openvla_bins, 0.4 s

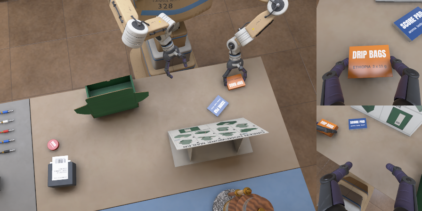R 105 -185 1556, 36 68 63, -76 61 -22, 84, tips 0 -50 146, 0 50 146. L 434 -137 1672, 15 79 59, -96 25 -10, 93, tips 0 56 147, 0 -54 147. Base. Camera 1545, 1 -33 -94

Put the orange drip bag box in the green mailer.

128 128 128 128 128 128 170 128 128 128 128 128 128 126 116 101 128 128 128 159 128 128 128 128 128 128 128 128 128
